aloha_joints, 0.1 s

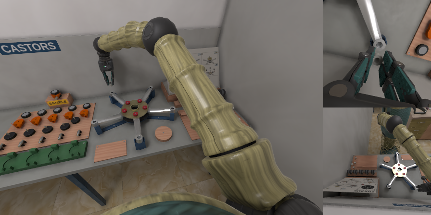R joints 116 2 33 50 -29 -71 34, 989 -31 168, 1 5 -100, 17 98 5, 20. Torso joints 576. Base. Head -24 42. Camera 127 -35 624, 68 -30 -66, -40 -91 0
[2.017, 0.033, 0.573, 0.874, -0.508, -1.233, 0.585, 0.18, 0.576, 0.000, 0.000, 0.000, -0.417, 0.725]

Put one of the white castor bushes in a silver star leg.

[2.018, 0.034, 0.572, 0.880, -0.507, -1.230, 0.588, 0.10, 0.576, 0.000, 0.000, 0.000, -0.415, 0.725]
